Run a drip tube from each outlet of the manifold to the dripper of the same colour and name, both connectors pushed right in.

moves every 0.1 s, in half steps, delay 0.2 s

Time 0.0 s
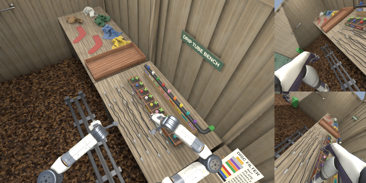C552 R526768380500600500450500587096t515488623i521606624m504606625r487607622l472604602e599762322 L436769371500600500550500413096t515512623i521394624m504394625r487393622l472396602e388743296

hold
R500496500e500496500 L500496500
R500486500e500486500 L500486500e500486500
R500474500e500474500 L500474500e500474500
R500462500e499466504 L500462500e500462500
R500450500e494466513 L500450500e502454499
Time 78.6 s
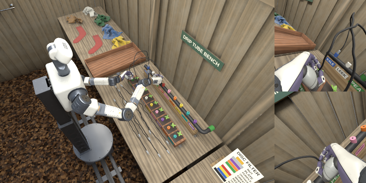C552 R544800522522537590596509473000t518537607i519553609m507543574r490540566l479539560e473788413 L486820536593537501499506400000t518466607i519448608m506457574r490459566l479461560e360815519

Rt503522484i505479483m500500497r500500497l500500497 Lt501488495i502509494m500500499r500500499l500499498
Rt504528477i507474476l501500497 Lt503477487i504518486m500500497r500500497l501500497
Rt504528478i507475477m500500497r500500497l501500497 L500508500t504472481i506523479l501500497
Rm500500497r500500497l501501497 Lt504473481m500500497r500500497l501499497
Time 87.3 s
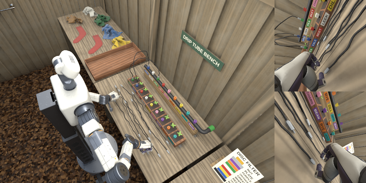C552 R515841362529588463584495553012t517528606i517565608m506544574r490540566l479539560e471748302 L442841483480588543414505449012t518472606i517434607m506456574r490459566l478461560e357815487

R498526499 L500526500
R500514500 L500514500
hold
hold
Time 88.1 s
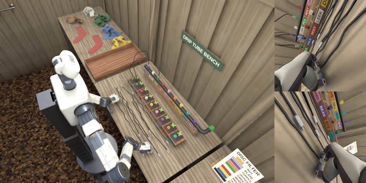C552 R515849363528588462585495553009t517530606i518563608m506544574r490540566l479539560e471754304 L441849483480588543414505449009t517470606i518436608m506456574r490459566l478461560e355814487

Rt500502500i500495500 Li501505500
Rt500498500i500495500 L500500500t500502500i500505500
R501502498t500499500i500499500 Lt500502500i499500500
R501502498t501510495i502491494m500500499r500500499l500500499 Lt501490496i501509495m500500499r500500499l501500499
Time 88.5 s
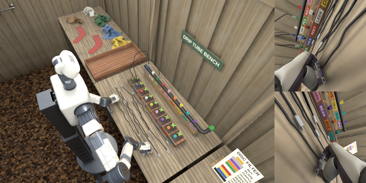C552 R515849363529588462585495553003t517533606i518558608m506544574r490540566l479539560e471754304 L442849484480588543414505449003t517468606i519442608m506456574r490459566l478461560e355814488

Rt503521489i504482487m500500497r500500497l501500497 Lt502479490i504517488m500500497r500500497l501500497
Rt504527483i506477481 Lt503476486i505521485
Rt503522486i505479484m500500497r500500497l501501497 Lt503476485i505521484m500500497r500500497l501500497
Rt502519490i504481488m500500497r500500497l501500497 Lt503475483i505523482m500500497r500500497l501499497
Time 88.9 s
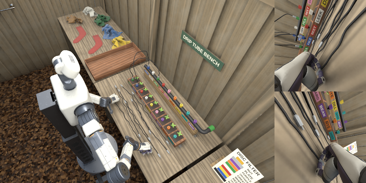C552 R515849362528588462585495553001t518534605i519556607m506544572r490540564l479539558e471754304 L441849483480588543414505449002t518466606i519443607m506456572r490459564l479461558e355814488

Rt502514493i503485491m500500497l500500498 Lt504474481i506524481m500500497
R500496500t501511495i502487493m500500497r500500497l500500498 L502500501t504473480i506526479m500500497r500500497l500500498
R499480502t502514493i503484490m500500497l500500498 L502482501m500500497r500499497l500500498
R502460505t501511494i501487492m500500497r500501497l500501498 L504460500t503473479m500500497l500500498
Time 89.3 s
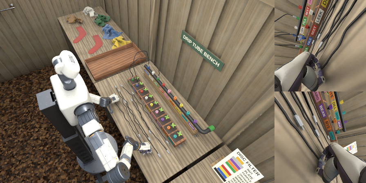C552 R515849362529588463585495553000t518535605i519557608m506544569r490540561l479539555e471754304 L441849483480588543414505449001t518466607i519443608m506456568r490460561l479460555e355814488

R504438518509500500500t502511494m500500497r500501497l500501498 L510438507495500493500
R506426535520500502500i501487491m500500497l500501498 L516424520490500485500m500500497r500499498l500499499e507496520
R511422556531502505500r500501498 L529418543480500473500e501490539
R517424573540504506500 L538418559473498465500e494486549
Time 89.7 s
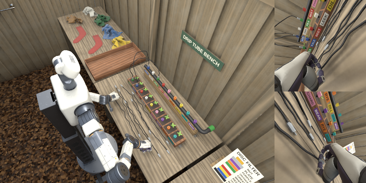C552 R516839365528590466585493552000t517535605i522556608m506544565r490541557l479541552e471749302 L443840484483590541414506449001t519465607i519443608m506456565r490459558l479460553e356814488

R519430583546504507500 L542426561470498459500m500499499r500499499l500499499
R516436584551506507500i503487492m500501499r499502499l500501500 L542434552469496456500
R511444581553506506500 L541444542467494455500
R508452577556508505500 L540452535467494455500
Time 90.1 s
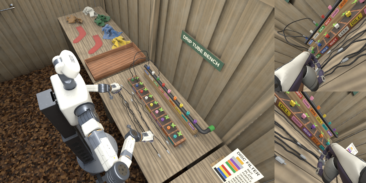C552 R519825381524597493587482547000t518535606i518556608m506544563r490542556l478541551e471742301 L452824495506597523418518446001t519465607i519443608m506456563r490458557l478459551e355812496

R506458576556510505500 L538458530469492456500
R506460578556512505500 L539462525469490456500
R501464578555512507500 L539466516469488456500t503473480i507527479
R497466573553514508500 L536466508469486456500
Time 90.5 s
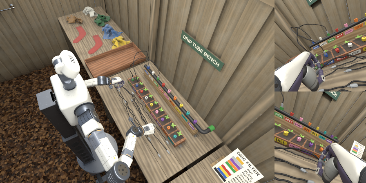C552 R520814399520593529590470531001t517535606i518556608m506545562r490543556l478542551e472743302 L461814501536593502428529436000t519463606i519443608m506455563r490457556l478459551e351809500

R494466574553516508500 L535466503468484458500t502477483i506525482r499499499l500499499e498514453
R490468572553518508500e508564527 L535470498468484458500t501480487i505522486m500499499r499499498
R488470564551520507500 L532472488469482461500t500484490i504519489m500499498l500499499
R484472555547520510500 L527474476471480466500t500485491i504517490m500499499e517520414
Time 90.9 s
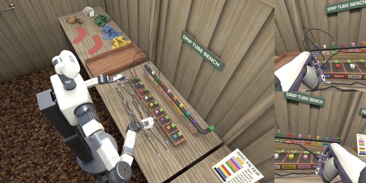C552 R519806416521577560594468509001t518535606i518556608m506545562r490543556l478542551e473753305 L470806502563576487445532423000t520463606i518443608m506455563r490457556l478458551e349811493

R482476542541520508500 L521476470474480472500t500486491e517514432
R483480532532516508500 L518482471478484477500m500500501r500500501l501501501e513508450
R489490517518510505500 L510490485489490487500e506504472
R496498507506504501500 L503496495
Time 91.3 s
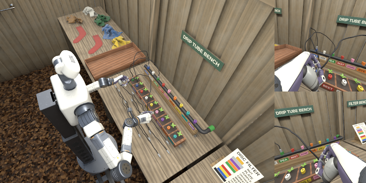C552 R516800427526556578596474486001t518535606i518556608m506545562r490543556l478542551e473767311 L476800498581557484464526410000t520464607i518444609m506454561r489457555l478457550e352815478

hold
hold
hold
hold
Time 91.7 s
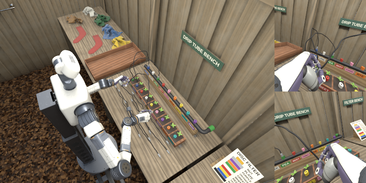C552 R515799429528552580595476482001t518535606i518556608m506545562r490543556l478542551e472772313 L477799496583553484467524409000t520465607i518444609m506454562r490457556l478458551e353815474

hold
B500502500
B500511500
L500500500 B500525500
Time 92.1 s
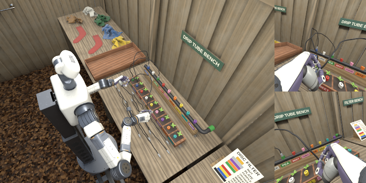C552 R515799429528553580595476482001t518535606i518556608m506545562r490543556l478542551e472771313 L477799496583553484467524409000t520465607i518444609m506454562r490457556l478458551e353815474

B499534501
B499532501
B500519501
hold
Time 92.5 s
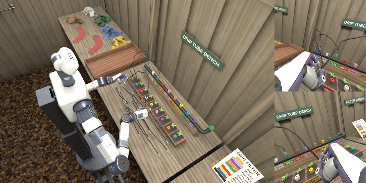C552 R510799438528553580596476483001t518535606i519556608m506545562r490543556l478542551e468771320 L472799505583553484467524409000t520465607i518444609m506454562r490457556l478458551e349815481

hold
hold
hold
hold
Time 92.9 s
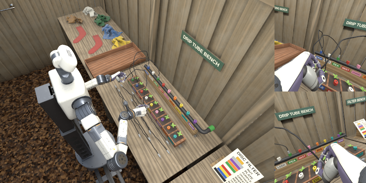C552 R509799440528552580596476482001t518535606i519556608m506545562r490543556l478542551e466772325 L471799507583553484467524409000t520465607i518444609m506454562r490457556l478458551e346815486

hold
hold
hold
hold
